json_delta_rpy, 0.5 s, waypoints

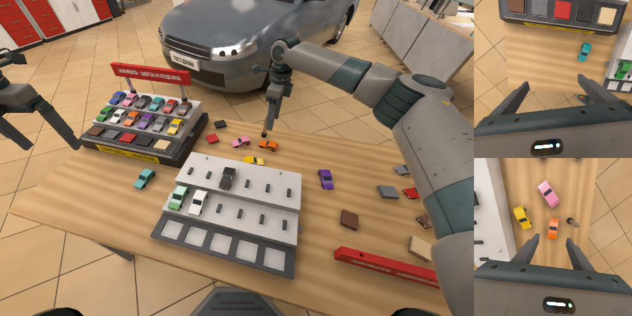R 736 -141 145, 0 0 -100, 91 -41 0, 70. L 505 521 238, 0 0 -100, 0 -100 0, 128. Base. Head 0 48. Camera 135 2 597, 67 0 -75, 0 -100 0

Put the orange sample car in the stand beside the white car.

{"right": {"position": {"x": 0.2, "y": -1.0, "z": -128.0}, "rotation": {"roll": 0.0, "pitch": -0.1, "yaw": 0.0}}, "left": {"position": {"x": 0.3, "y": -0.2, "z": 0.0}}, "base": {"forward": 0.0, "left": -0.1, "turn_left": 0.0}, "head": {"pan": -0.2, "tilt": 0.0}}
